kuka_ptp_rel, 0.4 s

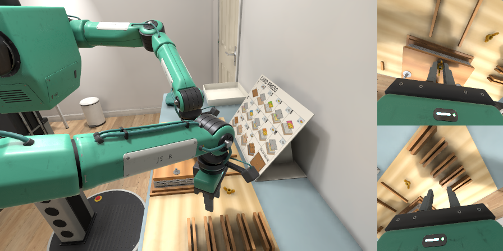R joints 72 55 -88 86 80 -76 -117, 624 -389 923, 0 0 -100, -50 -86 0, 36. L joints 88 -10 -119 64 -79 64 80, 587 -150 902, 0 0 -100, 14 -99 0, 16. Torso joints 739. Base. Camera 575 -731 1360, 0 86 -51, 100 -5 -7

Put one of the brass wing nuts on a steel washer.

R: PTP_REL {A1 -0.01, A2 -0.02, A3 0.00, A4 -0.05, A5 0.01, A6 0.01, A7 -0.04}
L: PTP_REL {A1 -0.60, A2 -0.25, A3 -0.22, A4 -0.73, A5 -0.14, A6 -0.17, A7 -0.32}
L: GRIP(8.3)
